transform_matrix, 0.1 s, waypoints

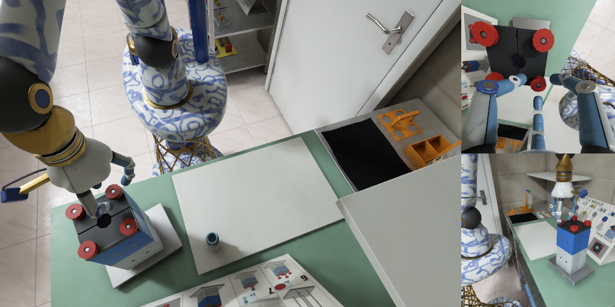R 437 -164 1092, 1 1 -100, -98 20 0, 44, tips 0 -30 146, 26 15 146, -26 15 147. Base. Camera 671 -16 1535, -46 19 -87, 33 94 3
matrix: -0.199 -0.980 0.006 0.437 -0.980 0.199 0.005 -0.164 -0.006 -0.005 -1.000 1.092; gripper: 0.044; thumb: 0.000 -0.030 0.146; index: 0.026 0.015 0.146; middle: -0.026 0.015 0.147
base: 0.000 0.000 0.000

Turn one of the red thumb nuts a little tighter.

matrix: 0.039 -0.999 0.004 0.438 -0.999 -0.039 0.006 -0.173 -0.006 -0.004 -1.000 1.102; gripper: 0.035; thumb: 0.000 -0.024 0.144; index: 0.019 0.011 0.144; middle: -0.018 0.011 0.143
base: 0.000 0.000 0.001
